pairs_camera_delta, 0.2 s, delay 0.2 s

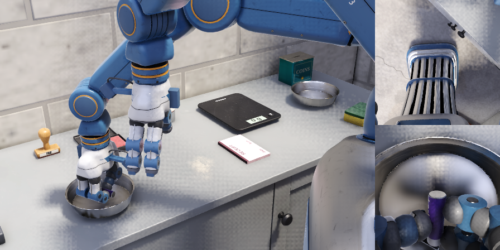R -185 141 1027, 3 89 46, -47 42 -78, 7, tips 0 -16 107, 15 13 109, -15 13 109. L -56 29 810, 2 89 45, 22 -44 87, 115, tips 0 72 116, 15 -71 117, -15 -71 117. Camera 625, -2 -89 -45

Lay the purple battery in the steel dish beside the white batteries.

R: position x=+1 y=+13 z=+6 rotation rx=+0.0 ry=+0.0 rz=+0.1 grip=-7 thumb thumb_x=+0 thumb_y=+6 thumb_z=-4 index index_x=+0 index_y=-5 index_z=-3 middle middle_x=+0 middle_y=-5 middle_z=-3 | L: position x=+0 y=+0 z=+0
